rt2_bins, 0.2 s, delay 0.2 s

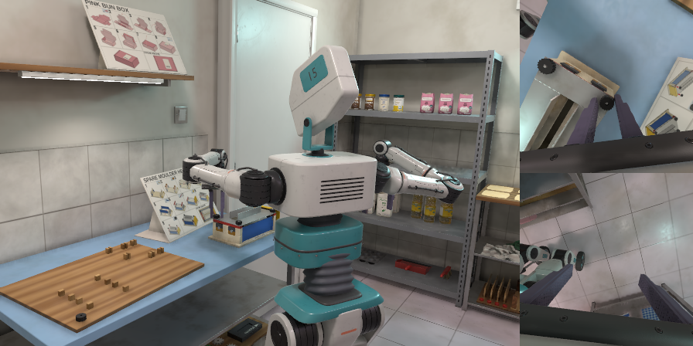R 220 -439 172, 0 0 -100, 0 -100 0, 128. L 587 135 109, 0 0 -100, 41 91 0, 32. Base. Camera -1027 819 635, 86 -47 -19, -48 -88 3

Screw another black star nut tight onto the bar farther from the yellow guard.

0 128 128 128 128 128 128 0 128 128 128 128 128 213 191 128 128 128
